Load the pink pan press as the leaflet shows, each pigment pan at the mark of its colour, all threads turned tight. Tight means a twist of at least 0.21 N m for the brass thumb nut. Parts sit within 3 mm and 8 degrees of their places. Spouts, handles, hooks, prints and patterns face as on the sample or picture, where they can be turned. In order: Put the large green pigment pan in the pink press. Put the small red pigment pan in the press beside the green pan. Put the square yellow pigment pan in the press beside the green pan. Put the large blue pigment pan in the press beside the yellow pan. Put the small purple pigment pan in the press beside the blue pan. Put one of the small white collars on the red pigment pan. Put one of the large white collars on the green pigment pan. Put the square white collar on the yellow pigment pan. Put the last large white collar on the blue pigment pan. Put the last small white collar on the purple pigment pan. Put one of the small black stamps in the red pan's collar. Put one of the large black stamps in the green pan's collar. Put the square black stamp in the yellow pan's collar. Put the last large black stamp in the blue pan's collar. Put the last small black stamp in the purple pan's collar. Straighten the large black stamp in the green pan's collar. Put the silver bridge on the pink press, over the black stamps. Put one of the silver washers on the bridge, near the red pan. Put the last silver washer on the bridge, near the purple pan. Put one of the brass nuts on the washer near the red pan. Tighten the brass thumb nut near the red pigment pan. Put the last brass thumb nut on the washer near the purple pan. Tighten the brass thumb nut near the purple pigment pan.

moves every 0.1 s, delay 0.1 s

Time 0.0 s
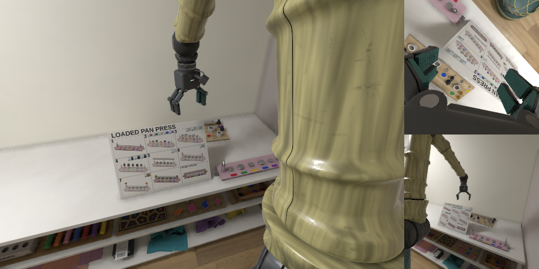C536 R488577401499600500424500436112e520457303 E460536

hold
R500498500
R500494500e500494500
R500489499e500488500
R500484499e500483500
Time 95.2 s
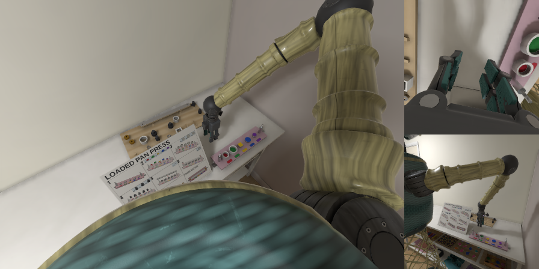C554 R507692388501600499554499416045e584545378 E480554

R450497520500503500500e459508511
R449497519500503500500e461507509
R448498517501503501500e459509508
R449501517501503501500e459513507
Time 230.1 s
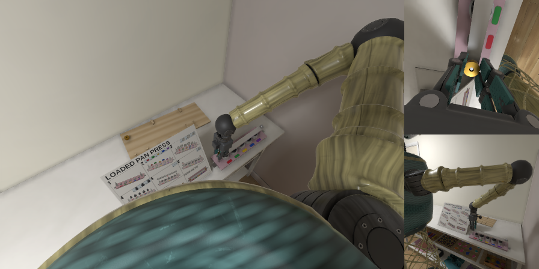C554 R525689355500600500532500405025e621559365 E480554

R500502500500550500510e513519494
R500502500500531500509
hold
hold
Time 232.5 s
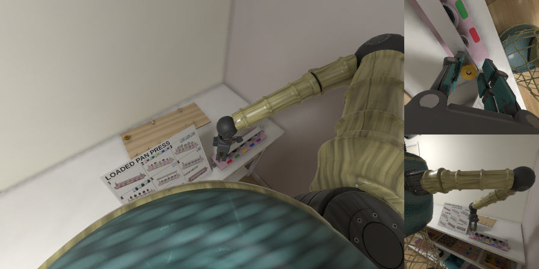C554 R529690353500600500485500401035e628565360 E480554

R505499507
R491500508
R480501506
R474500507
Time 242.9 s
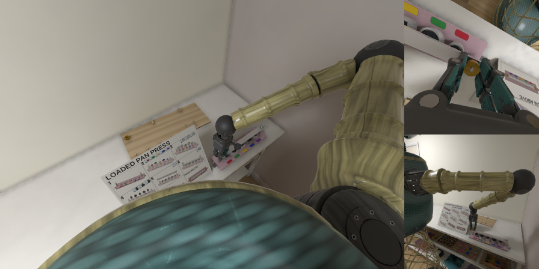C554 R525690354500600500422500438026e628569361 E480554

R500500500500487500500
hold
hold
hold
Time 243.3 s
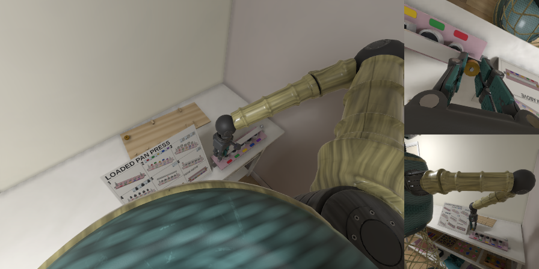C554 R525690355500600500429500430025e627568361 E480554

hold
R500499499500499500511
R500498500
R498491503500499500500
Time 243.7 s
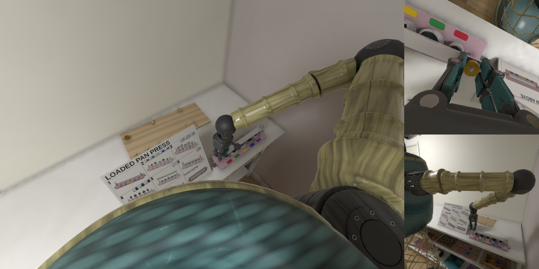C554 R525689355500600500429500429036e627568361 E480554

R496483508501497500500
R489482521501495500500
R483487535500493499500e485490510
R478494545499491499500
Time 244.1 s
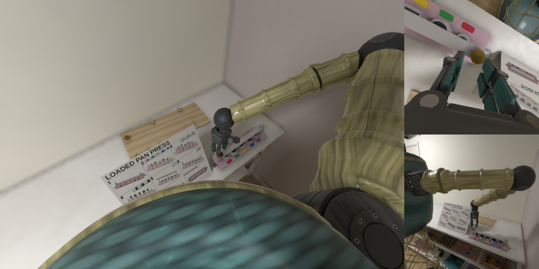C554 R521683364500600501434500425036e624563363 E480554

R475501548500491500500
R472504546500491500500e468497519
R468505542500491500500e463501520
R461505536501491500500e457502521
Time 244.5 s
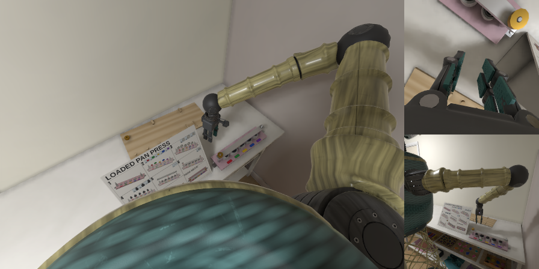C554 R508685384500600499446499416036e609562372 E480554

R455504529501491500500e455504520
R450504521501491500500e452505519
R447503513501491500500e451505517
R446503506501491501500e449506515
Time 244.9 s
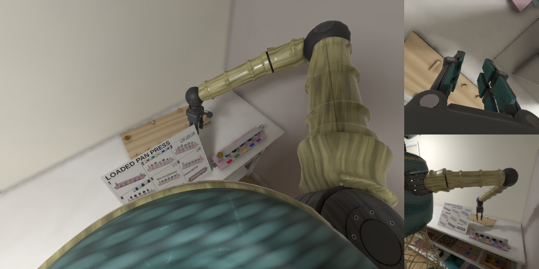C554 R487686394501600500458500409036e588564380 E480554

R446503502501491501500e452506512
R445503501501491500500e450507510
R445505500500491500500e449511508
R444503500500491501500e449510506
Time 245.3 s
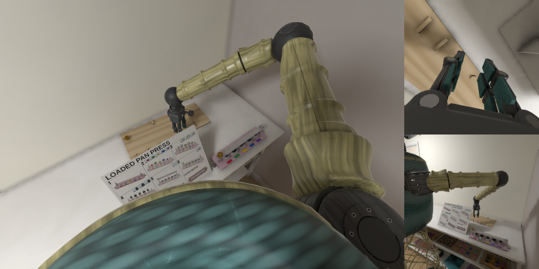C554 R463688395500600500471500404036e565567385 E480554

R446504499501491501500e452509503
R446503499501491500500e450511501
R447504498500491500500e451512499
R445502499500491501500e451510497
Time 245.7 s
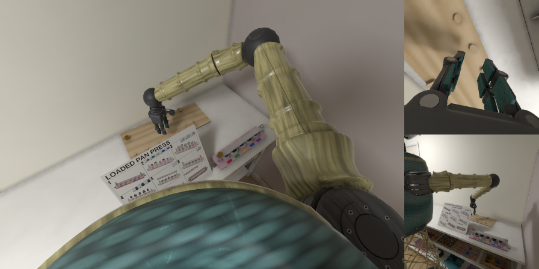C554 R439689394500600500484500401036e543572385 E480554

R445505498501490500500
R446504498501491500500
R446503497501491501500e454518491
R446504497501491501500e455521488
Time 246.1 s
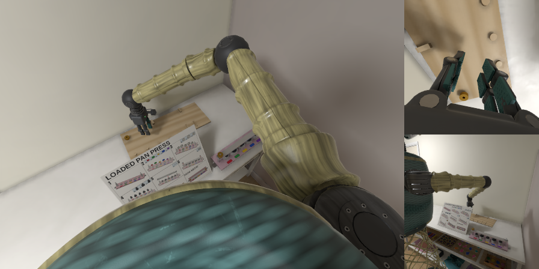C554 R415690393500600500499500400036e521577382 E480554

R447506498500491500500e452520485
R447508499500491500500e451517481
R452514497501492500500e455521480
R465513499501494501500e467518484
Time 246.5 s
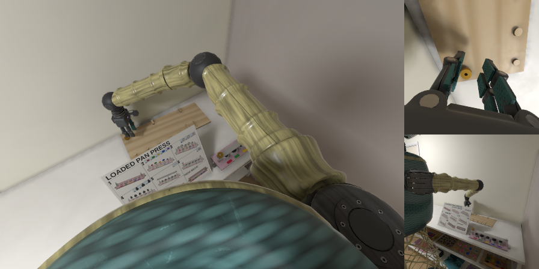C554 R392695392501600499512499401036e500587374 E480554

R482517499501496501500e482518490
R494509502e493508496
R499503500
hold
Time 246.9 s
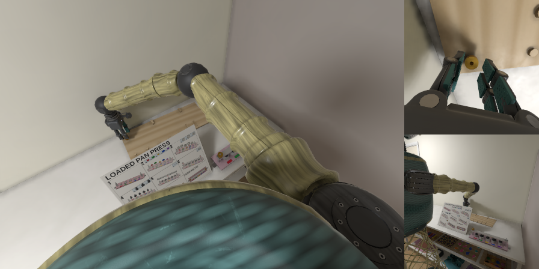C554 R387699392500600500516500401036e494591371 E480554

hold
hold
hold
R500500501
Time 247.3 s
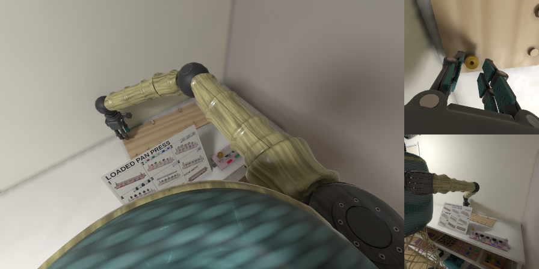C554 R387699392500600500516500401036e495591371 E480554

hold
hold
hold
R500500500e494491499
R500500499500499500500e488480497
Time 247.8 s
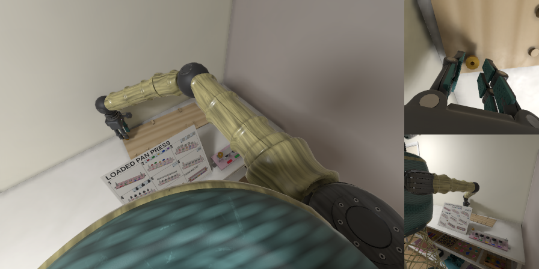C554 R387699392500600500516500401036e494589371 E480554

Re485474495
Re485475494
R500500500e483479493
Re485479492
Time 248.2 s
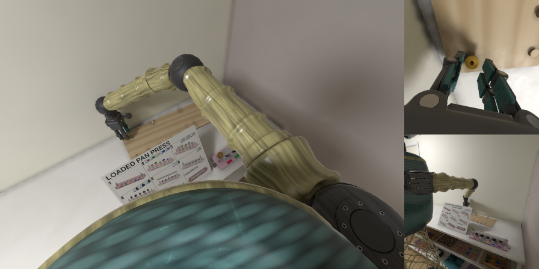C554 R387700392500600500516500401036e487579368 E480554

Re487483493
hold
hold
hold
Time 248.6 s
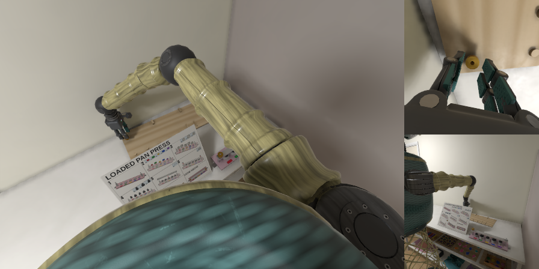C554 R387699392500600500516500401036e484574366 E480554

R501504500500501500500
R501509500
R501512499
R500513500499500499500
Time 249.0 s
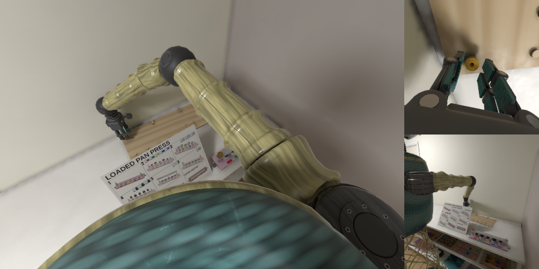C554 R387701393500600500515500401036e483576366 E480554

R500511500
R500507499500500500500
R500503499
hold
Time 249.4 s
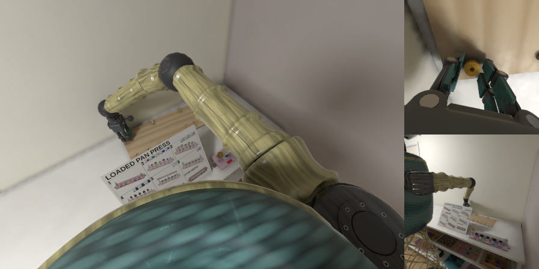C554 R387706392500600499515499401036e483580365 E480554

hold
R500500500500500500483
hold
hold
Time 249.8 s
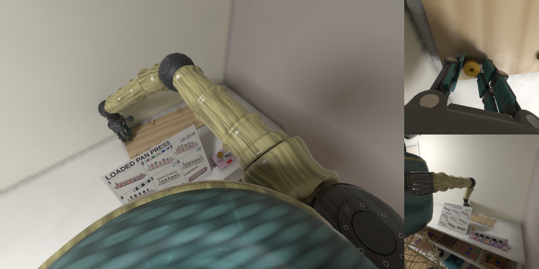C554 R387706392500600500515500401032e482580365 E480554

hold
hold
R500499500500500500491
hold
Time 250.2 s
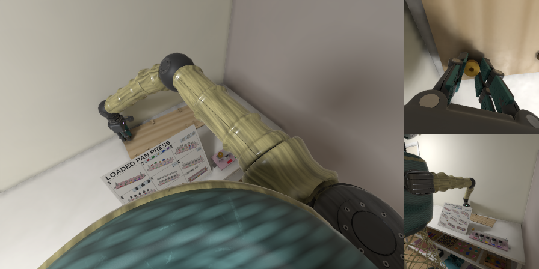C554 R387706392500600500515500401025e482580365 E480554

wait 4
R499500499
hold
hold
R500499500
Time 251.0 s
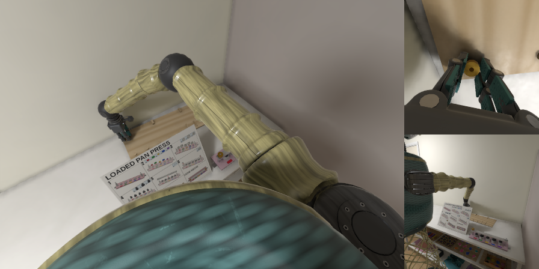C554 R387706392500600500515500401025e482580365 E480554

hold
R501498500
R506492500
R514485500501498500500
R529482502500496500500
R543484502499495500500e537471519
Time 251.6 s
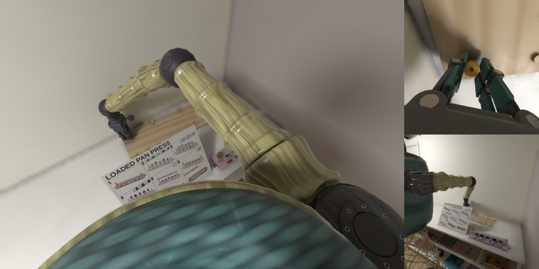C554 R391702392500600501517501402025e488571368 E480554

R551488503499494500500e544472520
R553491503500493500500e542476518
R553493503500493500500
R553494502499493499500
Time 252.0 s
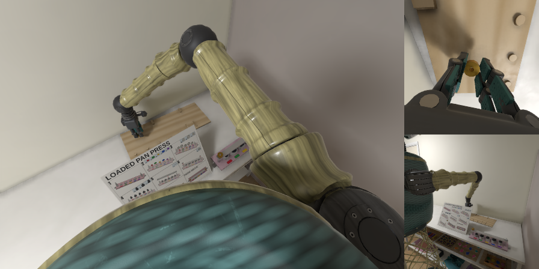C554 R413697394499600501527501404025e506560376 E480554

R553494502499493499500e540482511
R554494503499493499500e543483510
R553494503499494500500e542484508
R553494503500494500500e542484506
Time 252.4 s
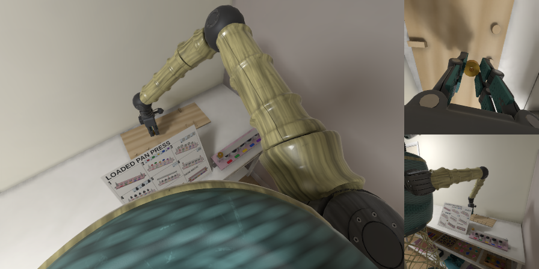C554 R437695395500600500536500407025e524552380 E480554

R552494502500493499500e543487505
R553494502500493499500
R553494503500493499500
R552494503499493500500e543488500
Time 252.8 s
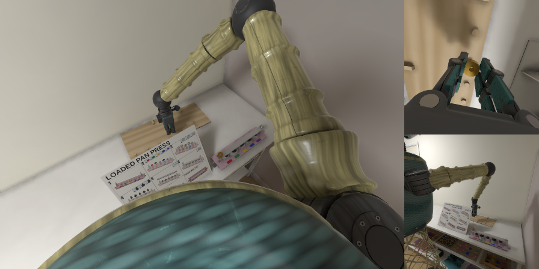C554 R460692396500600501546501411025e543545382 E480554

R552494502499493500500e546491499
R552494502500494499500e545491497
R553494503500494499500e545491495
R553494503500493500500e546491493
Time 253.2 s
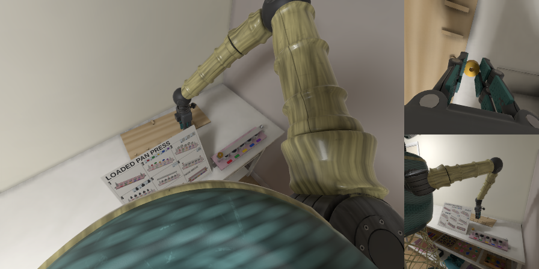C554 R483690398500600500555500416025e563540381 E480554

R553494502500493500500e546492491
R552494502500494499500e546493489
R552494503500494499500e545495488
R552494503500493499500e546495486
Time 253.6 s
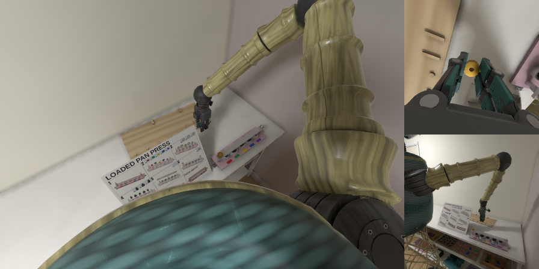C554 R507687399499600500563501422025e584537376 E480554

R552494502500493499500e546496484
R553494502499493499500e547496481
R553494502500493499500e546498479
R552494502500494500500e546499477
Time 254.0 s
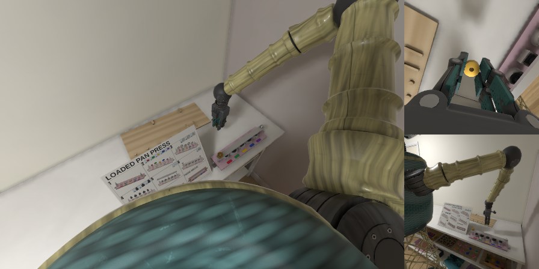C554 R530685401500600500571500430025e605536368 E480554

R552494502500494500500e544500476
R551494503500493499500e543502475
R552494502500493499500e542505473
R552494502500493499500e542505470
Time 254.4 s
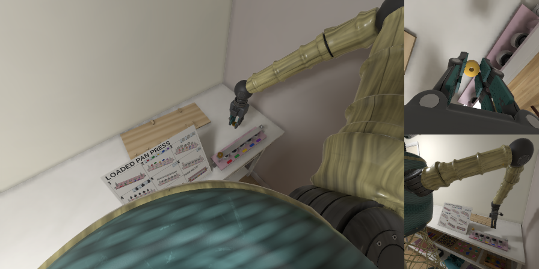C554 R553682402499600500578501437025e626537356 E480554

R552494502500493499500e540506469
R552495503500494499500e538508469
R551499503500494499500e535511470
R547503503500494499500e529513474
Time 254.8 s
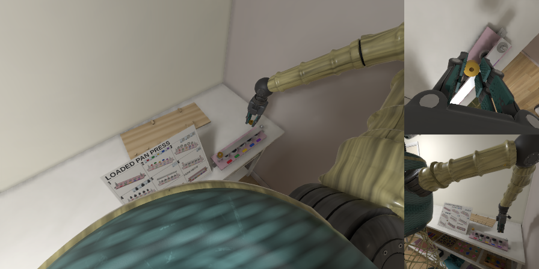C554 R577680403499600500584501445025e643541342 E480554

R533508502500496499500
R518511501500498499500
R506507501
hold
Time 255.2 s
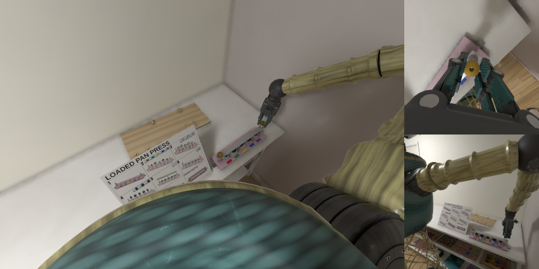C554 R589684403499600500587500450025e647545338 E480554

R498498499
hold
hold
hold
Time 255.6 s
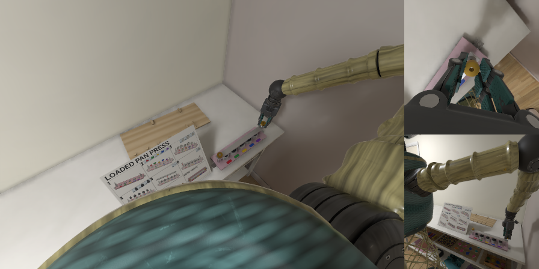C554 R589684404500600500587500450025e647544338 E480554

R499500501
hold
hold
hold
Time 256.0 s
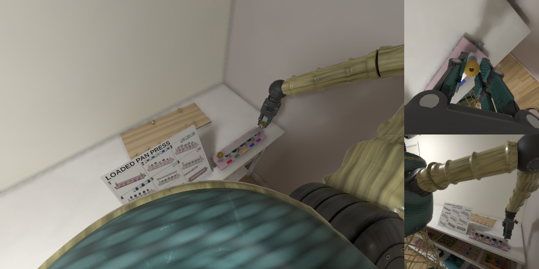C554 R589685404500600500586500450025e647544338 E480554

hold
hold
R499500499
R499502499
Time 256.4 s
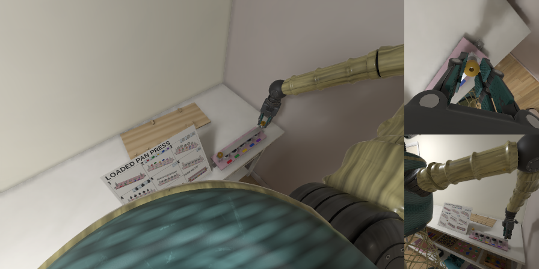C554 R589684404500600500587500450025e648544338 E480554

R499503500
R499503500
R500504500
R500506499
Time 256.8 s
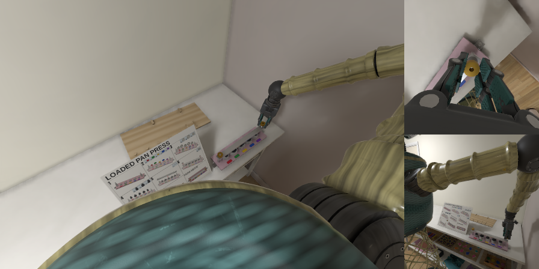C554 R589685404500600500587500450025e647544340 E480554

R500500500
hold
hold
hold
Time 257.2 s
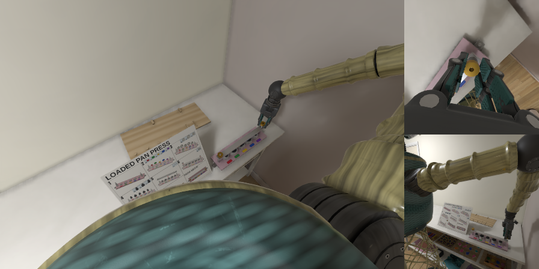C554 R589686404500600500586500450025e647544339 E480554

hold
hold
hold
R499499499
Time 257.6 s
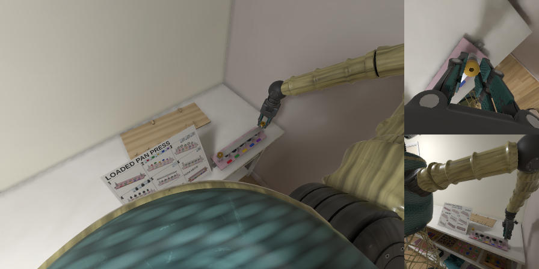C554 R589685404500600500587500450025e647544339 E480554

R499498499
hold
R499498500500499500500
R499500499
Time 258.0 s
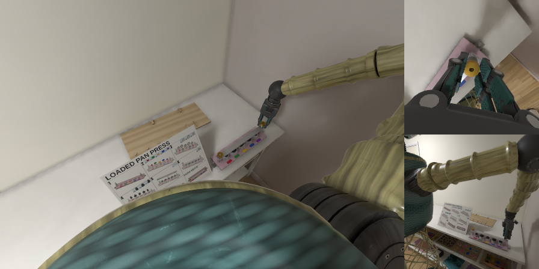C554 R589685404500600500587500450025e647544339 E480554

R500502499
R500503500
R500505500
R500507500
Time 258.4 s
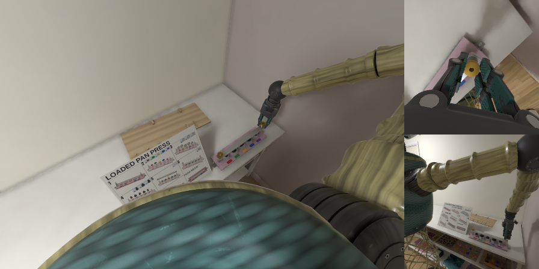C554 R589685404500600500587500451025e647544340 E480554

R500500500
hold
hold
hold
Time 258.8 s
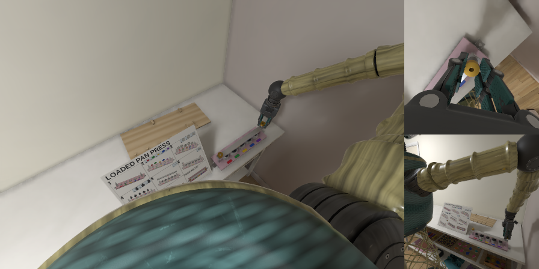C554 R589686404500600500587500451025e646544339 E480554

hold
hold
hold
hold
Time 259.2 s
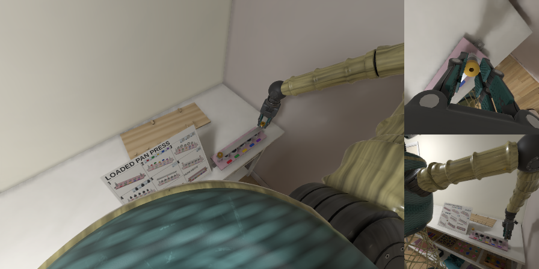C554 R589686404500600500587500451025e646544339 E480554

R500498500
hold
R500500500
R499501500
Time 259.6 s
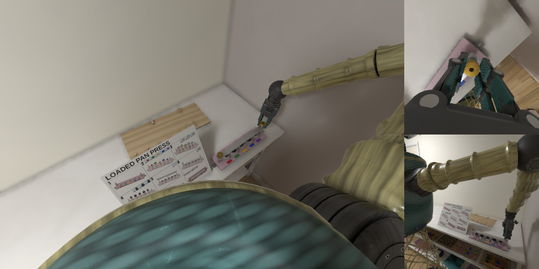C554 R589685404500600500587500451025e647544339 E480554

R499501500
R499501499
R499502499
hold
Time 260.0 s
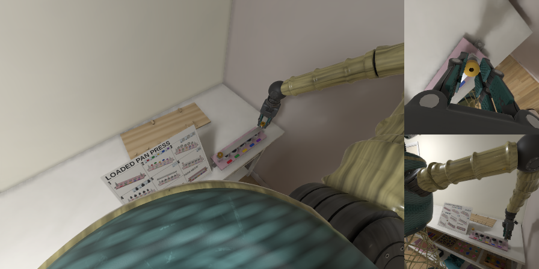C554 R589686404500600500587500451025e646544340 E480554

hold
hold
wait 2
R500499499
hold
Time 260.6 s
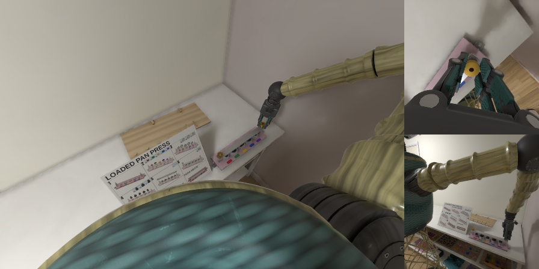C554 R589687404500600500587500451025e646544340 E480554

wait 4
R499499499
R499501499
R499502499
R499503499
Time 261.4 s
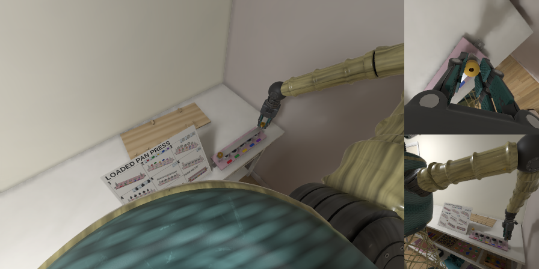C554 R589687404500600500587500451025e646544340 E480554

R499503499
R499503499
R499502499
R499501499
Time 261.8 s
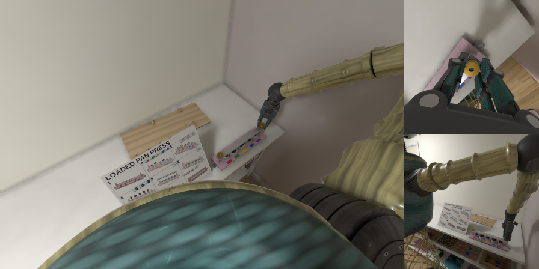C554 R589689404500600500587500451025e645545341 E480554

hold
hold
R499501499500521500500e499500501
R499502499500543500500
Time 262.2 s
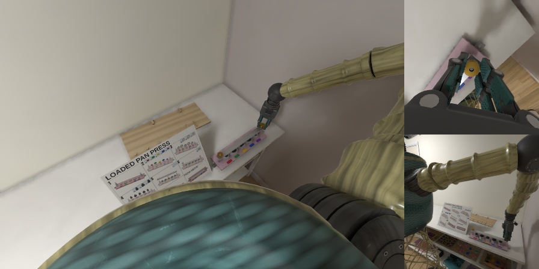C554 R589689404500600500585500447025e645545341 E480554

R498502499500550500500e495495504
R498502499500550500500
R499502499500550500500e495496504
R499502499500550500510
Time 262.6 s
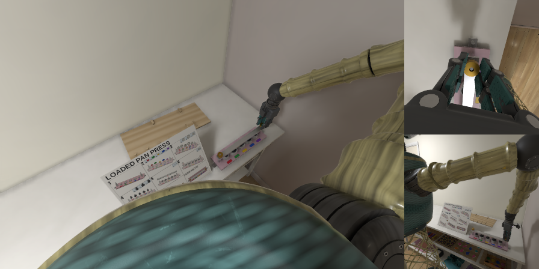C554 R589689404500600500527500404025e643542343 E480554

R499502499500536500509
R499502499500515500500
hold
R499499499
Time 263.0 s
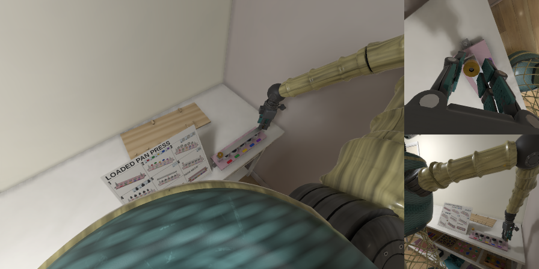C554 R589689404501600500485500401034e641541344 E480554

R491499498e499502502
R481501498e492500508
R490501497e494498505
R509501495e508502493
